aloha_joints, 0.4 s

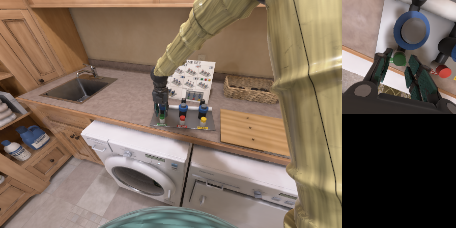R joints 140 -8 32 96 -19 -47 44, 702 118 87, 0 0 -100, -1 -100 0, 40. Torso joints 660. Base. Camera 135 8 558, 76 7 -65, 10 -100 0
[2.446, -0.140, 0.552, 1.684, -0.336, -0.818, 0.763, 0.35, 0.660, 0.000, 0.000, 0.000]

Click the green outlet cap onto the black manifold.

[2.528, -0.097, 0.594, 1.697, -0.320, -0.907, 0.764, 0.73, 0.660, 0.000, 0.000, 0.000]
